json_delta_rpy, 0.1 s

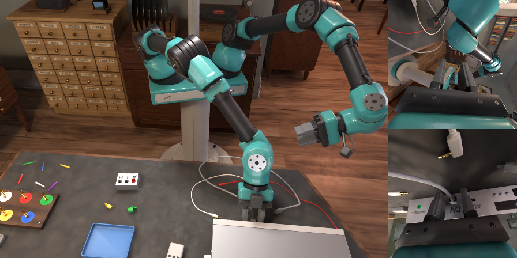R 864 19 32, 48 -13 -87, 26 97 0, 34. L 708 203 195, -16 -91 -39, -20 -36 91, 28. Camera 1267 -226 805, -72 12 -68, 17 98 -1

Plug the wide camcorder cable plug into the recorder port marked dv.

{"right": {"position": {"x": -7.6, "y": 2.3, "z": 12.8}, "rotation": {"roll": 0.2, "pitch": 1.0, "yaw": 0.0}}}
